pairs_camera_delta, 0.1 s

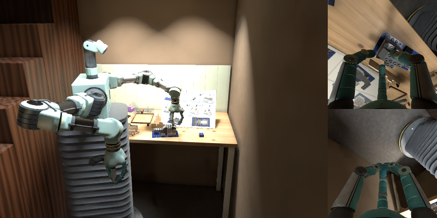R -198 299 1055, 2 94 34, 0 -34 94, 0, tips 0 -7 146, 7 5 146, -6 5 146. L 81 99 1820, 1 94 34, -45 30 -84, 40, tips 0 28 146, 24 -14 147, -24 -15 147. Base. Camera 810, -1 -94 -34

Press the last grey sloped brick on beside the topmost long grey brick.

R: position x=+0 y=+0 z=+0 rotation rx=-0.1 ry=+0.0 rz=+0.0 thumb thumb_x=+0 thumb_y=+3 thumb_z=-2 index index_x=-4 index_y=-1 index_z=-2 middle middle_x=+4 middle_y=-3 middle_z=-3 | L: position x=-1 y=+0 z=+0 grip=-9 thumb thumb_x=+0 thumb_y=-4 thumb_z=+0 index index_x=-4 index_y=+2 index_z=+0 middle middle_x=+4 middle_y=+3 middle_z=-1 | base forward=+0 left=+0 turn_left=+0.0
